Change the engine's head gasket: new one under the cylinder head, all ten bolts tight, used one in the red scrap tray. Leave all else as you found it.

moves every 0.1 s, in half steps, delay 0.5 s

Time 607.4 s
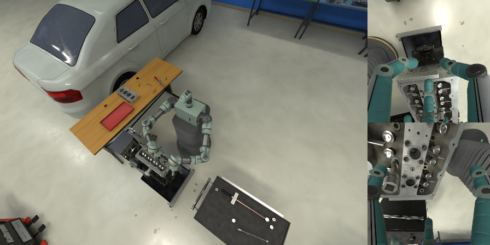C559 R410877377514599505575486564142t500417646i571541647m429541647e379827440 L443873336493598483475482405044t500530646i526485646m474485647e512841359

R482500536t500499500
R455496533
R449496531
R447498534
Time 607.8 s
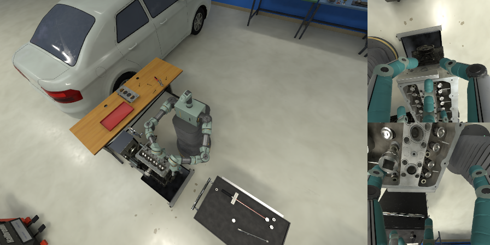C559 R417877373514599505575486564142t500417646i571541647m429541647e384827436 L443873336493598483475482405044t500530646i526485646m474485647e512841359

R443498530t500495498
R437494509t500491497
R442490486t500492497
R462490482t500499499
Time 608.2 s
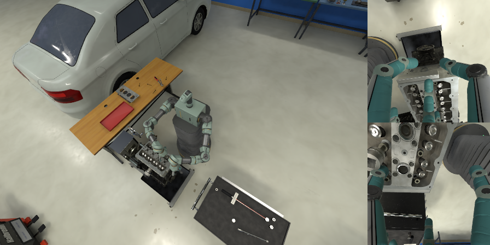C559 R417877379514599505575486565142t500422648i571541647m429541647e378827440 L443873336492598483475482405044t500530646i526485646m474485647e512841359

R485492490
hold
hold
hold
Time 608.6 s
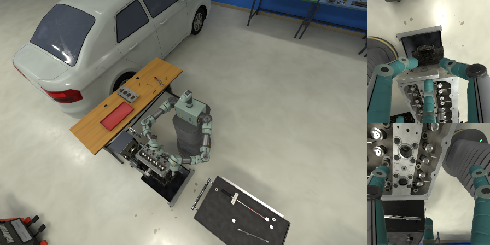C559 R409877383514599505575486564142t500418647i571541647m429541647e374828445 L443873336492598483475482405044t500530646i526485646m474485647e512841359

hold
hold
R502498502
hold
